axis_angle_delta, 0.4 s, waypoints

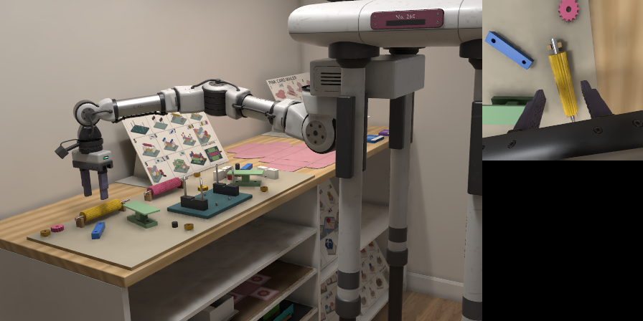R 822 256 947, 0 0 -100, 100 0 0, 56. Base. Camera -369 1233 1381, 56 -79 -23, -82 -57 -4

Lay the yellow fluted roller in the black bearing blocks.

position: 0.1 -0.1 -4.6; rotation: 0.88 -0.47 -0.01 0.6
base: 0.0 0.0 0.0
